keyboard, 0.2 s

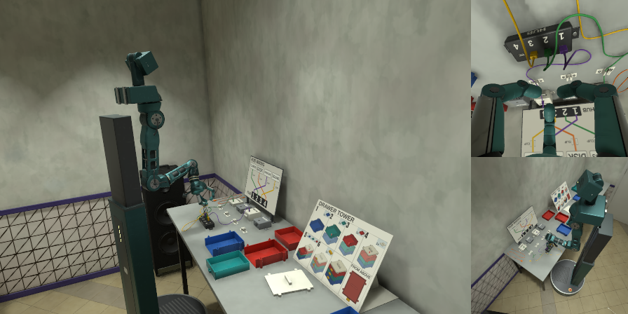R -206 697 1823, 46 88 13, 27 -28 92, 28, tips 0 -23 136, 19 11 136, -20 11 137. Base. Camera 825, -1 23 97, 100 6 0

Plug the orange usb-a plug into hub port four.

B 51 1 1.3
